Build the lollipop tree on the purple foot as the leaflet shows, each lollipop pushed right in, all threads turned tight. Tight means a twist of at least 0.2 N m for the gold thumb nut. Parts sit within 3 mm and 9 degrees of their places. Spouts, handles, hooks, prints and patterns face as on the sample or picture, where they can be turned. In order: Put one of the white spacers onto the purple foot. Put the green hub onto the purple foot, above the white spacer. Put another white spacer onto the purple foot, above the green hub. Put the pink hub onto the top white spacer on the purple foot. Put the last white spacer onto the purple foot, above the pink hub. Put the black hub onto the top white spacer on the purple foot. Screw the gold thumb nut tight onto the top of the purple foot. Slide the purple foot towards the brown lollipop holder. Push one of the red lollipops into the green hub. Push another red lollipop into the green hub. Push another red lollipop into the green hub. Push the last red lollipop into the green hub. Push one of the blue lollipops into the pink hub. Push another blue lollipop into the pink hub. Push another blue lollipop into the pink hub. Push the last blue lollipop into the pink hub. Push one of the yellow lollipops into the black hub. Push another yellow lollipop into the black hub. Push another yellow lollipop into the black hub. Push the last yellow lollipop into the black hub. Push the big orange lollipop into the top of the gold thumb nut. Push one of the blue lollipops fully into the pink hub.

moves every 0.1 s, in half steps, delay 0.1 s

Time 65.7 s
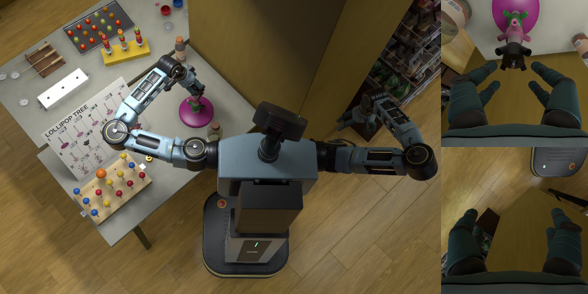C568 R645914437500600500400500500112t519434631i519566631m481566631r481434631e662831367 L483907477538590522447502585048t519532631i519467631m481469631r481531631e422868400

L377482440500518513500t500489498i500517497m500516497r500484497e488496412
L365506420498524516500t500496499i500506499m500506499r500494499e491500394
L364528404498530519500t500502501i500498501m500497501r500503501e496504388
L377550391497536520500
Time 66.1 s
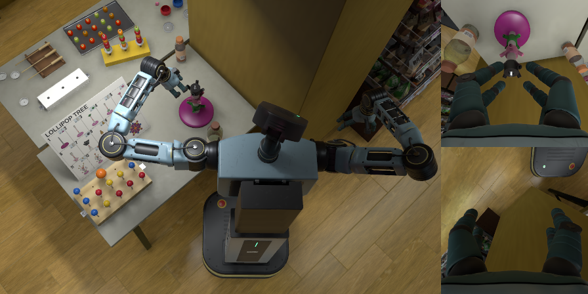C568 R645914437500600500400500500112t519434631i519566631m481566631r481434631e662832367 L467904470535592519454499589030t519524630i519477630m481478630r481522630e420868389

L391570382497538523500t500504501m500494501r500506501
L409586376496540522500
L424600372494542523500i500499500
L443610372493542522500e534492395
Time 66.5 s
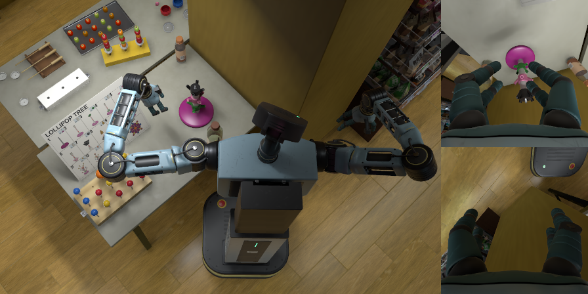C568 R644914437500600500400500500112t519434631i519566631m481566631r481434631e662832367 L448915451527596512475495597042t519530631i519471632m481471631r481529631e423867366

L458620376494540521500e537490410
L473628382494536518500e536488421
L484632391492534517500e529480444
L493628408493528512500e519486466
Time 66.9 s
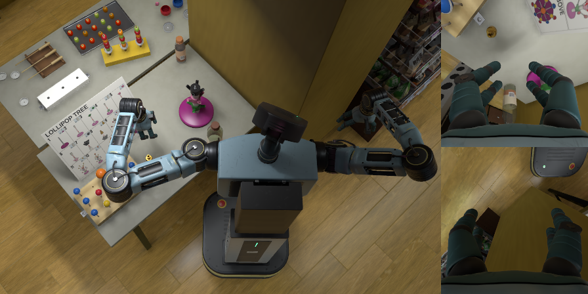C568 R644914437500600500400500500112t519434631i519566631m481566631r481434631e662832367 L441931434519598505494496600043t519530631i519471631m481470631r481529631e427866356

L499616426494522511500
L503592451497514508500
L504566472
L503540487499504502500
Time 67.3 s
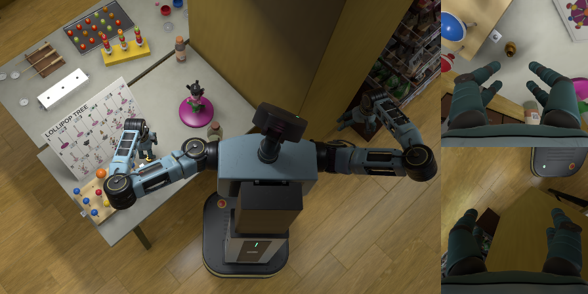C568 R644914437500600500400500500112t519434631i519566631m481566631r481434631e662832367 L440950421513599500507499600043t519530631i519471631m481470631r481529631e430864352

hold
hold
hold
hold
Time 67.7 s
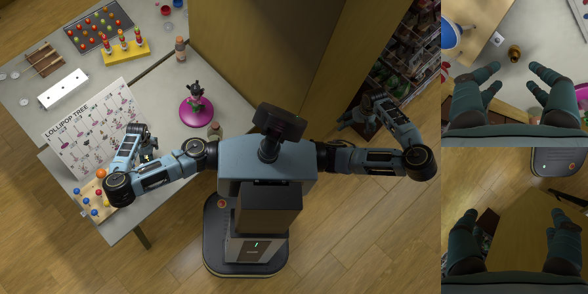C568 R644914437500600500400500500112t519434631i519566631m481566631r481434631e662832367 L440955419513599499509500600043t519530631i519471631m481470631r481529631e429864353

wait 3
L502500501
hold
hold
L500500500
hold
hold
L500512500
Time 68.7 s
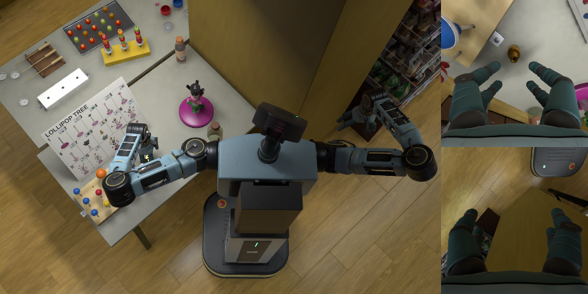C568 R644914437500600500400500500112t519434631i519566631m481566631r481434631e662832367 L440955420513599499509500600043t519530631i519471631m481470631r481529631e429864354

L501528498
L501550498
L502566497
L501566498e483516535
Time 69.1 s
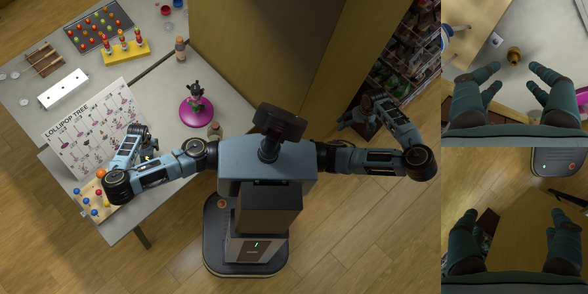C568 R644914437500600500400500500112t519434631i519566631m481566631r481434631e662832367 L440960420513599499509500600043t519530631i519471631m481470631r481529631e428865355

L501556498500502503500t500494500i500507500m500506500r500494500e486516527
L501536498t500488500i500513500m500512500r500488500
Lt500488500i500513500m500512500r500488500
Lt500494500i500502499m500506500r500494500
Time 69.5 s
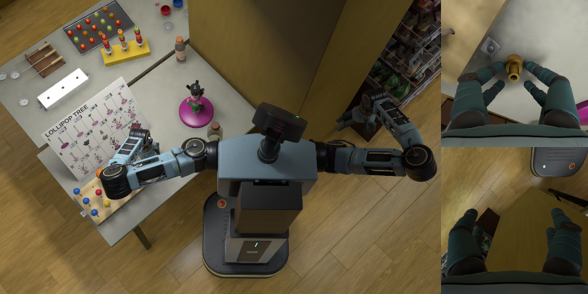C568 R644914437500600500400500500112t519434631i519566631m481566631r481434631e661832367 L440969419512599499510500600028t519522631i519478632m481477631r481522631e425867360

Lt500492496i500515494m500512495r500488495
Lt500480490i500533482m500528485r500472485
Lt500471483i500546469m500539472r500461472
Lm500530478r500470478
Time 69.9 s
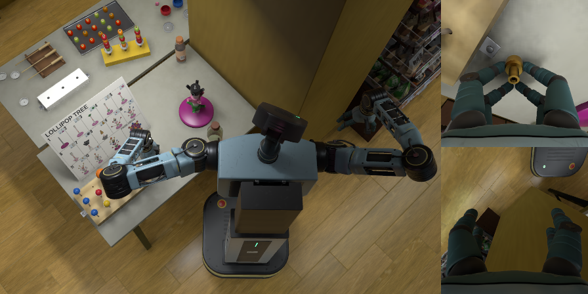C568 R644914437500600500400500500112t519434631i519566631m481566631r481434631e661832367 L441969419512599499510500600022t519518630i519480631m481494625r481505625e425867361

L501498498t500470484i500546468m500528480r500472480
L501488498t500473487i500544471m500525483r500475483
L502474501500498500500t500479491i500538479m500518490r500482490
L500454510500494500500t499484495i500530486m500511495r500489495
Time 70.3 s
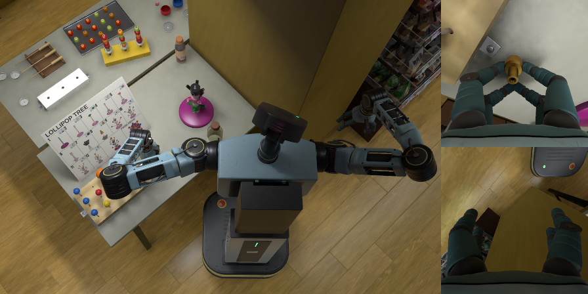C568 R644914437500600500400500500112t519434631i519566631m481566631r481434631e661832367 L441969419512599499510500600021t519517629i519480631m481495625r481505625e425867361

L500436523500488500500t499487496i500526489m500507497r500493497
L502418550499472502500t500485495i500528488m500510495r500490495
L508406577498456503500t500480492i500531485m500514492r500486492
L514396602496436505500t500477490i500535481m500518489r500481489e481518544
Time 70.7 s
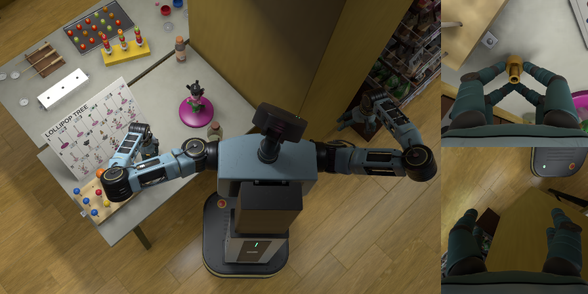C568 R644914437500600500400500500112t519434631i519566631m481566631r481434631e662832367 L441959424511599500501500600022t519519630i519481631m481494626r481506626e426866358

L523390617498420506500t500474487i500539476m500522485r500478485e477524566
L535388624498406506500t500472485i500542472m500525481r500475481
L545388624501394506500t500469483i500545468m500529478r500472478
L558388621502386504500t500470484m500528478
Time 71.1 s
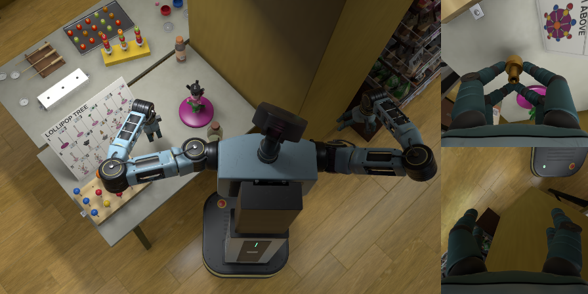C568 R644914437500600500400500500112t519434631i519566631m481566631r481434631e662832367 L444942441508600502460501592021t519518630i519481631m481495626r481505626e423869366

L567388619502382504500i500546467
L578392614503382502500
L587394609504382501500
L598398602507386501500
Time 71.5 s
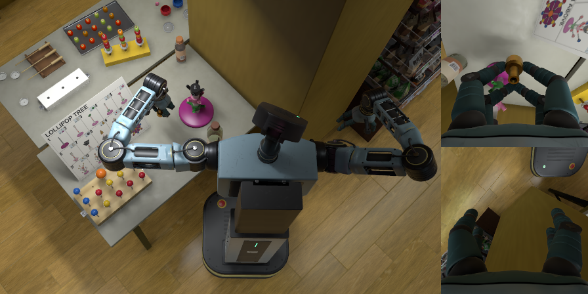C568 R644914437500600500400500500112t519434631i519566631m481566631r481434631e662832367 L454925460503600506414499551020t519518630i519481631m481495626r481505626e420870385

L607402594508394499500e530482643
L616410583510406497500e541472639
L617422571507420498500
L605444554507440498500
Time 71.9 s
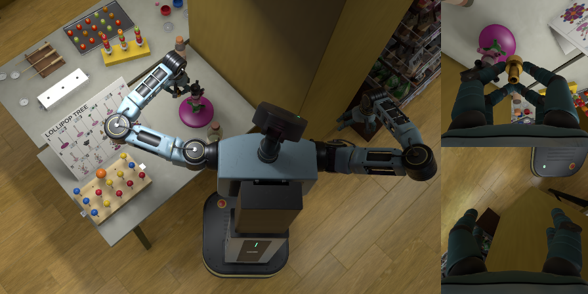C568 R644914437500600500400500500112t519434631i519566631m481566631r481434631e662832367 L470911475498599510400498498020t519518630i519481631m481495626r481505626e424868407

L587468538504458498500
L558494523504476498500
L531512509
L512516501
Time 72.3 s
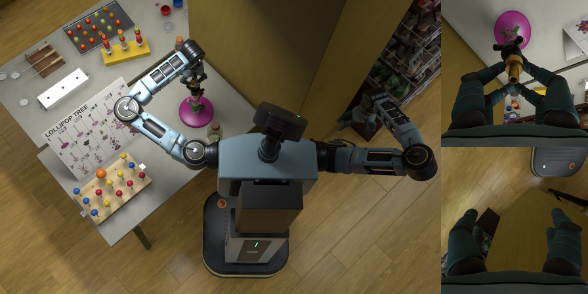C568 R645914437500600500400500500112t519434631i519566631m481566631r481434631e661832367 L484906482496599511403499475020t519518630i519481631m481495626r481505626e431864422

hold
hold
hold
hold
hold
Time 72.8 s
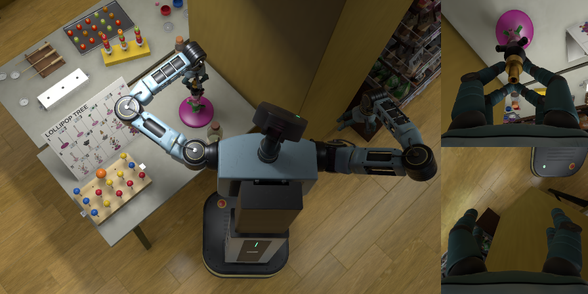C568 R645914437500600500400500500112t519434631i519566631m481566631r481434631e661832367 L484908482497599512403500474020t519518630i519481631m481495626r481505626e431865423

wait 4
L498508496502500497500
L498516493505500497500
L498524493
L498524496
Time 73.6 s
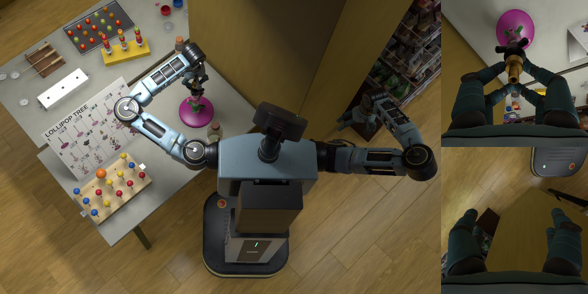C568 R645914437500600500400500500112t519434631i519566631m481566631r481434631e661832367 L484910481498599514403501474020t519518630i519481631m481495626r481505626e430866422

L498518496
hold
hold
hold
L503502500500530500500
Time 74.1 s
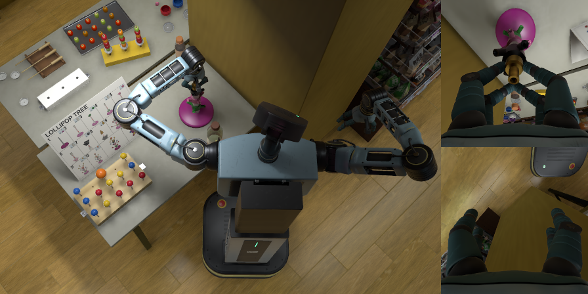C568 R645914437500600500400500500112t519434631i519566631m481566631r481434631e661832367 L484912481498599514403502474020t519518630i519481631m481495626r481505626e430866421

L508502499500564500500
L514502498500602500500
L518502496500628500500
L518502494500642500500
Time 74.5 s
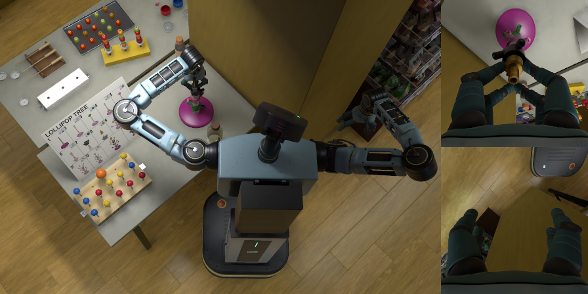C568 R645914437500600500400500500112t519434631i519566631m481566631r481434631e661832367 L485912481502599514400502499020t519518630i519481631m481495626r481505626e430867421

L519502489500648500500e500502500
L515502487501650498500e503502505
L514502483501652498500e505498507
L510502480501652498500
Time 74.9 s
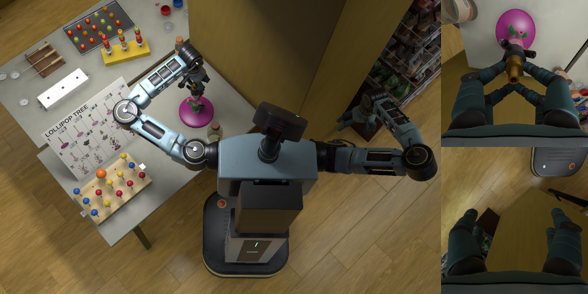C568 R645914437500600500400500500112t519434631i519566631m481566631r481434631e661832367 L488912480510599509427502568020t519518630i519481631m481495626r481505626e430867421

L507502478501652498500
L503502477500652500500
L500502477500652500500
L494502478500652500500
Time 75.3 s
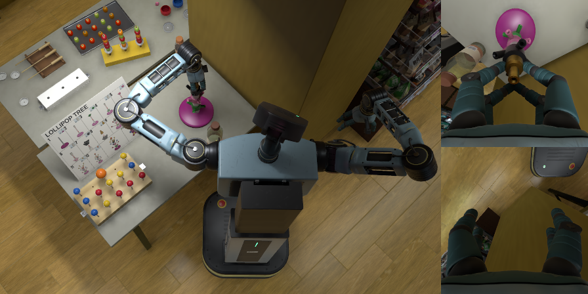C568 R645914437500600500400500500112t519434631i519566631m481566631r481434631e661832367 L490912478514599499499502600020t519518630i519481631m481495626r481505626e431868422

L490502480498652499500
L488502483498652499500i501546466e512500517
L484502485498652499500e512498517
L483502486500652500500e509496512
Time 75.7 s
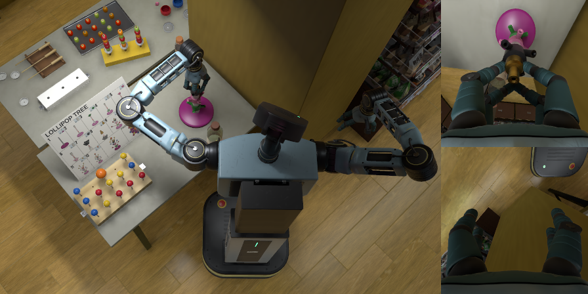C568 R645914437500600500400500500112t519434631i519566631m481566631r481434631e661832367 L488912474507599488578502563020t519518630i519481631m481495626r481505626e433868425

L482502491500652500500e509500512
L481502495500652500500e505496507
L480502500499652502500
L480502502499652502500
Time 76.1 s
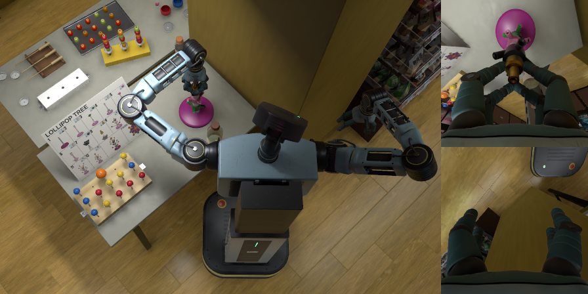C568 R645914437500600500400500500112t519434631i519566631m481566631r481434631e662832367 L485912473498599487600502498020t519518630i519481631m481495626r481505626e433868426

L482502506499652502500
L484502510499652502500t499471485i501546466
L487502513499652502500i501546466
L490502515499652502500i501546466
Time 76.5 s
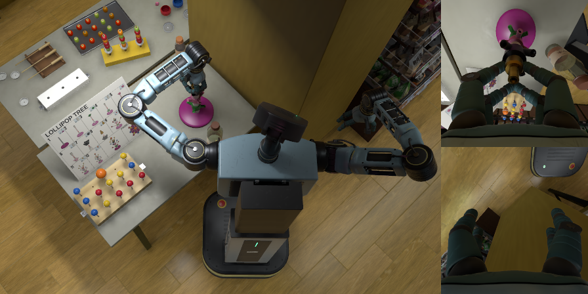C568 R645914437500600500400500500112t519434631i519566631m481566631r481434631e661832367 L482912474489599492568502427020t519518630i519481631m481495626r481505626e434868426

L494502518499652502500i501546466
L496502518500652500500i501546466e491496485
L502502517500646500500
L503502512500614500500
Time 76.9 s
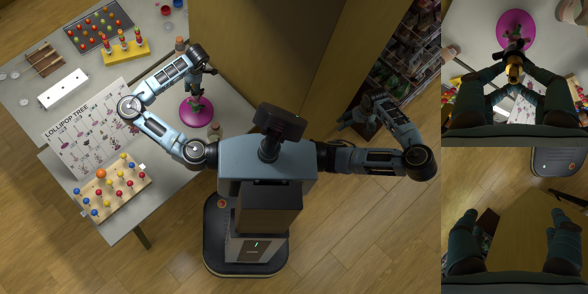C568 R645914437500600500400500500112t519434631i519566631m481566631r481434631e661832367 L481912477486599503494502400020t518518630i519481631m481495626r481505626e433868425

L502502507499574502500
L500502503499538502500
hold
hold
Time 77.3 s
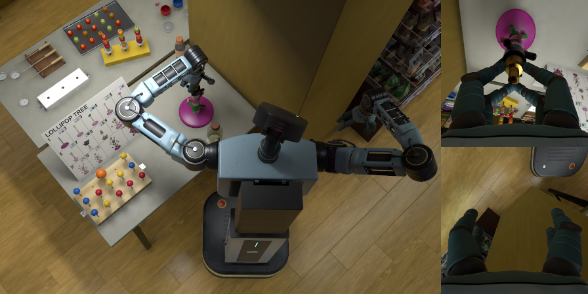C568 R645914437500600500400500500112t519434631i519566631m481566631r481434631e661832367 L482912479489599509447502415020t518518630i519481631m481495626r481505626e432868424

hold
hold
L500500497502498501500t500477490i501538477m500522485r500478485
L500500497502492501500t500492498i500514495m500508496r500492496
L498498496500486500500t500501500i500499500m500499500r500501500
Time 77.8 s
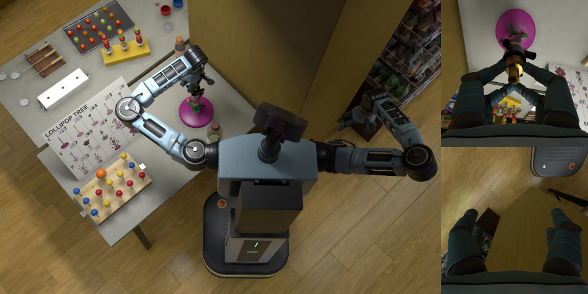C568 R645914437500600500400500500112t519434631i519566631m481566631r481434631e661832367 L482912479489599509445502416020t518518630i519481631m481495626r481505626e431868424

L498498496500476500500t500503500i500497500m500497500r500503500
L496496492500454500500t500504500i500496500m500496500r500504500
L496496489500426500500t500508500i500493500m500486503r500514503
L497496485500396500500t500509501m500484504r500516504
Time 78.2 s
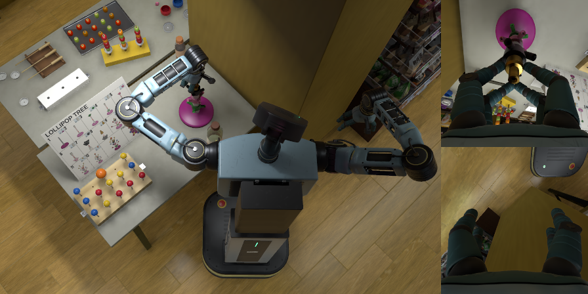C568 R645914437500600500400500500112t519434631i519566631m481566631r481434631e661832367 L482912479488599508455502411028t518522630i519478631m481492626r481508626e432868424

L499498482500374500500t500503501i500497500m500486504r500515504
L503498480500360500500m500491502
L506498479500354500500m500495501r500506501e510498513
L508498481500352500500e505494507
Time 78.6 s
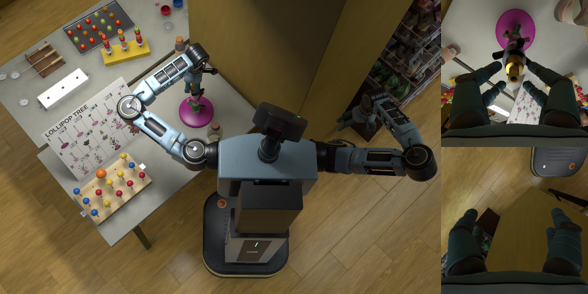C568 R645914437500600500400500500112t519434631i519566631m481566631r481434631e661832367 L481911477486599500514502401039t518528631i519473631m481476630r481524631e433868426

L511498483500352500500m500498500
L515498484500350500500
L519500489499350502500
L519500492499350502500
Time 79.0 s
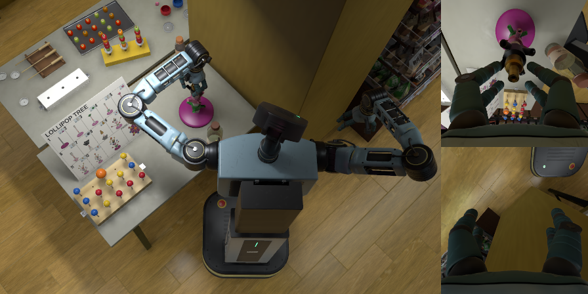C568 R645914437500600500400500500112t519434631i519566631m481566631r481434631e661832367 L483911473492599489586501449038t518527631i519473631m481473631r481527631e434868427

L520500498500350500500
L519500502500350500500
L516498505500350500500e493496489
L517498508500350500500e493494489
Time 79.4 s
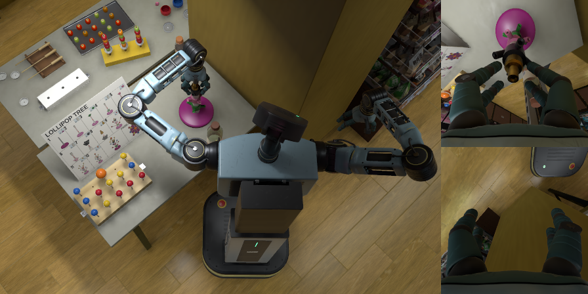C568 R645914437500600500400500500112t519434631i519566631m481566631r481434631e661832367 L486911473501599486599502516038t518527631i519473631m481473631r481527631e433868426

L514498511500352500500e490492484
L512500514500352500500
L508500516500352500500
L502498517500350500500
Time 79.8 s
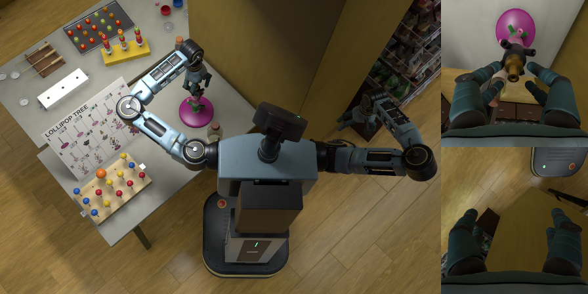C568 R645914437500600500400500500112t519434631i519566631m481566631r481434631e661832367 L489911475510599491557502582038t518527631i519473631m481473631r481527631e432867424

L499498517500350500500
L496498518501350498500
L492500517501350498500
L489500514501350498500
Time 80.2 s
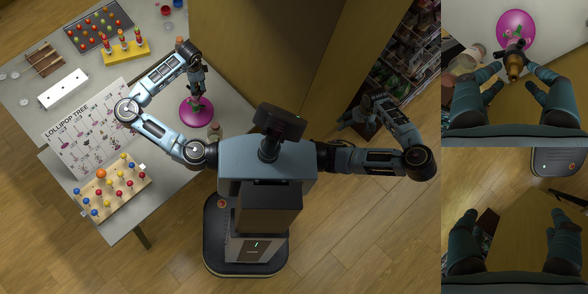C568 R645914437500600500400500500112t519434631i519566631m481566631r481434631e661832367 L489911478514599501481502598038t518527631i519473631m481473631r481527631e431867422

L486500512500350500500e495490491
L484498508500350500500
L482498506500350500500
L480502502501350498500
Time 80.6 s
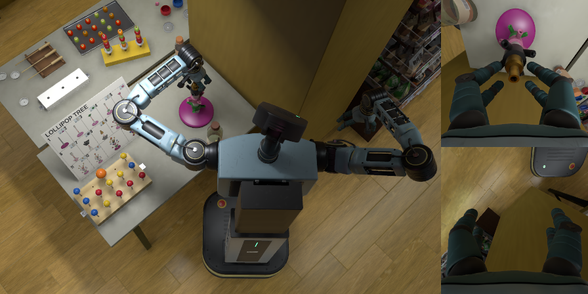C568 R645914437500600500400500500112t519434631i519566631m481566631r481434631e661832367 L487911481509599511416501555038t518527631i519473631m481473631r481527631e430867420

L481506498501358498500t500494500i500506500m500505500r500495500
L485506496500390500500t500488500i500512500m500511500r500489500
L491504495500428500500i500512500m500511500r500488500
L494502498500462500500t500496499i500507499m500506499r500494499
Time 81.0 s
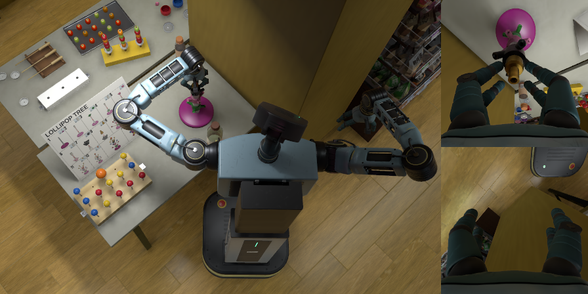C568 R645914437500600500400500500112t519434631i519566631m481566631r481434631e661832367 L484912481499599514402502482028t518521631i519477631m481477631r481523631e430866421

Lt500485493i500523490m500520491r500480491
Lt500474486i500538477m500533480r500467479
Lt500470483i500543470m500535475r500465475
Lt501469482i500545468m500528479r500472479
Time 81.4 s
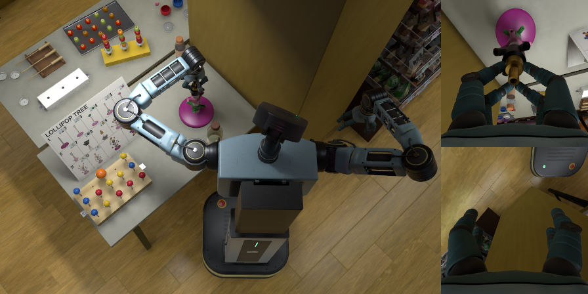C568 R645914437500600500400500500112t519434631i519566631m481566631r481434631e661832367 L484912481497599514406502466021t518518630i519481631m481494625r481505626e430866421

Lt501468482m500528479r500472479
L501498498500506500500i500545467
L506498499500532500500
L510498500500566500500
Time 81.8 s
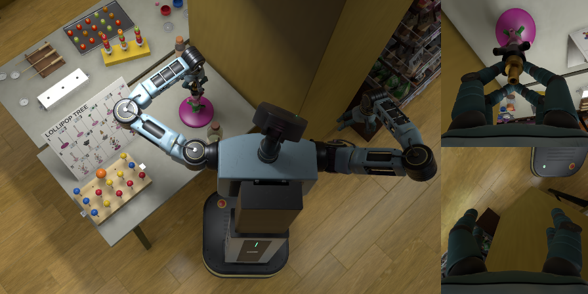C568 R645914437500600500400500500112t519434631i519566631m481566631r481434631e661832367 L484912481497599514405502468020t519517630i519481631m481495625r481505625e430867421

L514498498500602500500
L518498496500626500500e497502495
L519500495500642500500e497496495
L519498489500648500500e500498500
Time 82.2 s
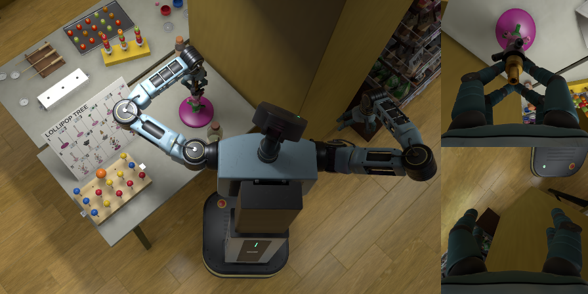C568 R644914437500600500400500500112t519434631i519566631m481566631r481434631e661832367 L486912482503599514401502510020t519517630i519481631m481495625r481505625e430867421

L518498486502652501500
L515498484501652498500
L512498481501652498500
L507500478500652500500
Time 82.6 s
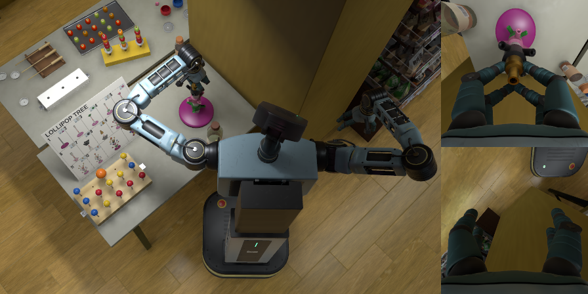C568 R645914437500600500400500500112t519434631i519566631m481566631r481434631e661832367 L489912480512599507438502578020t519517630i519481631m481495625r481505625e430867421

L503500477500652500500
L500500477500654500500e509500515
L496498476500654500500e509498515
L492498478501654498500e510496516
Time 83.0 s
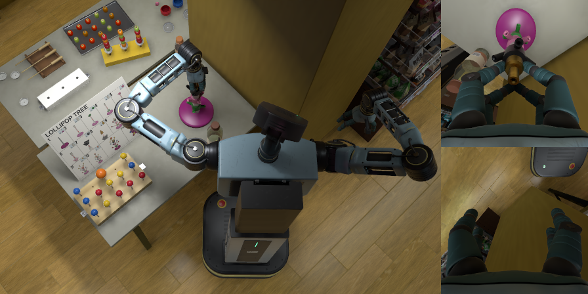C568 R645914437500600500400500500112t519434631i519566631m481566631r481434631e661832367 L490913477514599496514502599020t519517630i519481631m481495625r481505625e431868423

L488498480501652498500t499469483i501546467
L485500483500652500500i501546467
L483500486500652500500i501546467
L482498491500652500500i501546467
